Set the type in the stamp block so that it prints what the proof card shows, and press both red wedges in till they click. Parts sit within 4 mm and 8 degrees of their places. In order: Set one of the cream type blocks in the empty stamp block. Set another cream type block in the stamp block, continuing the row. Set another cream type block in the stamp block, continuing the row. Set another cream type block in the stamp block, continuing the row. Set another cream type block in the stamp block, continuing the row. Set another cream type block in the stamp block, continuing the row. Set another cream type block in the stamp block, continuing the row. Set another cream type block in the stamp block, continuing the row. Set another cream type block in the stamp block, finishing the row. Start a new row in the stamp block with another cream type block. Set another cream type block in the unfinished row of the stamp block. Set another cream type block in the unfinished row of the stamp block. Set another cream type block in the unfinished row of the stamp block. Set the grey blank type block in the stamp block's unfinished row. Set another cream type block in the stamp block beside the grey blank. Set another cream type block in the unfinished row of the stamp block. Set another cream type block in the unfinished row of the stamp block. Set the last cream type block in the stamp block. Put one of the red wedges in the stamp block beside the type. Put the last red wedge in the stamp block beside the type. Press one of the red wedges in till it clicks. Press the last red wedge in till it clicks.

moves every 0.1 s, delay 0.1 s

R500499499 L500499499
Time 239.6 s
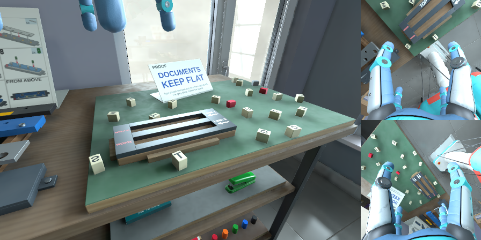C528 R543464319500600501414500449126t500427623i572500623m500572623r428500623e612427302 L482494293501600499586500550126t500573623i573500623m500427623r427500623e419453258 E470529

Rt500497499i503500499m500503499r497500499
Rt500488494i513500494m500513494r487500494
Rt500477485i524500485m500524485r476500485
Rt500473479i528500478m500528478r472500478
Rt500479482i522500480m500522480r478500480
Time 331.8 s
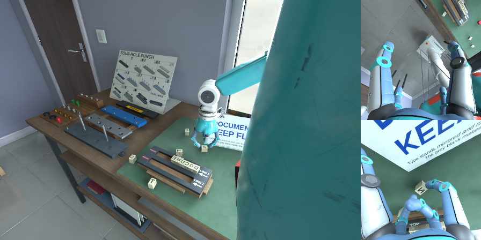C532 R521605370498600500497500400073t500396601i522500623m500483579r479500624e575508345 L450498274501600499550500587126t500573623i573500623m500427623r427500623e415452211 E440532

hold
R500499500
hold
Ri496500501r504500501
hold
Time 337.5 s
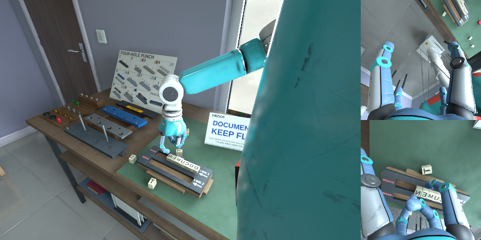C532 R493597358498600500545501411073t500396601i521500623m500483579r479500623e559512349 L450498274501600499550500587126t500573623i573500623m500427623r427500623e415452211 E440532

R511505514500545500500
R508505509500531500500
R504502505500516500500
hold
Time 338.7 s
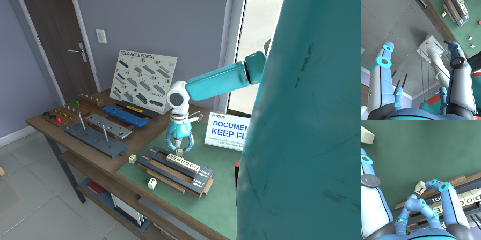C532 R497605365498600499477499403073t500396601i521500623m500483579r479500623e560518344 L450498274501600499550500587126t500573623i573500623m500427623r427500623e415452211 E440532

hold
R501500500
hold
hold
Ri496500501r504500501
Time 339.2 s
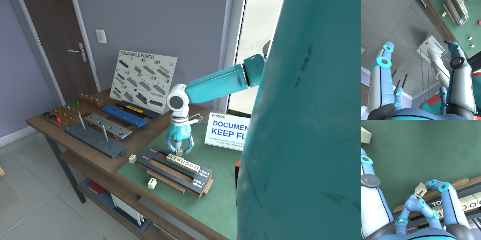C532 R498606365498600500477500403073t500396601i521500623m500483579r479500623e560519344 L450498274501600499550500587126t500573623i573500623m500427623r427500623e415452211 E440532

hold
R501499499
Ri495500499r505500499
Ri495500499r505500499
Ri495500498r506500498
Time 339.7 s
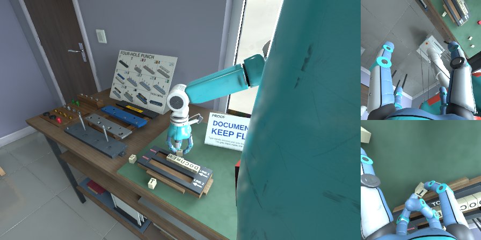C532 R498606364498600500477500403073t500396601i517500624m500483579r482500624e560519344 L450498274501600499550500587126t500573623i573500623m500427623r427500623e415452211 E440532

Ri493500498r506500498
Ri492500497r507500498
Rr507500497
Rr508500497
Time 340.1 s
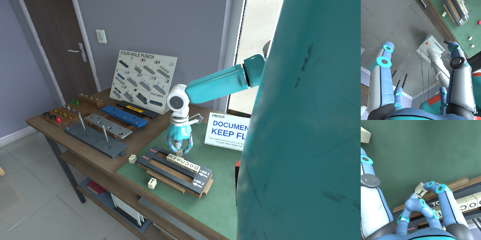C532 R498606364498600500477500403073t500396601i516500624m500483579r483500625e560519344 L450498274501600499550500587126t500573623i573500623m500427623r427500623e415452211 E440532

Ri492500497
hold
R500497500500501500500
R499492499500505500500
R498485497500511500500
R496480495500524500500
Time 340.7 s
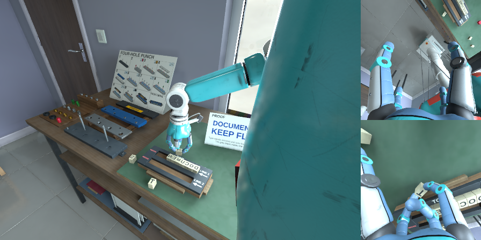C532 R497604364498600500472500404073t500396601i516500624m500483579r483500624e560519344 L450498274501600499550500587126t500573623i573500623m500427623r427500623e415452211 E440532

R492478493500537500500
R490482491500547500500
R489486490500552500500
R488490490500554500500
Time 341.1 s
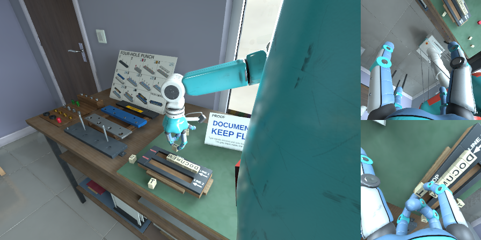C532 R494597361498600500425499434073t500396601i516500624m500483579r483500624e561519343 L450498274501600499550500587126t500573623i573500623m500427623r427500623e415452211 E440532

R488493490500554500500
R488496490500554500500
R488498490500554500500
R489500491500550500500
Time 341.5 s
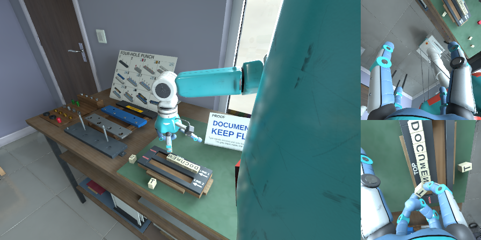C532 R489595357499600500400499508073t500396601i516500624m500483579r483500624e558526339 L450498274501600499550500587126t500573623i573500623m500427623r427500623e415452211 E440532

R491502492501544500500
R494502495501531500500
R497501497500518500500
R499500499500508501500
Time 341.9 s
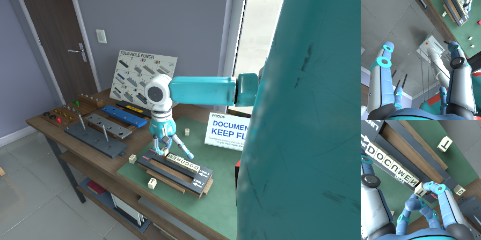C532 R485596354499600500420499560073t500396601i516500624m500483579r483500624e555532333 L450498274501600499550500587126t500573623i573500623m500427623r427500623e415452211 E440532

hold
R500499499
hold
R500499499500499500500
R501502500500497500500
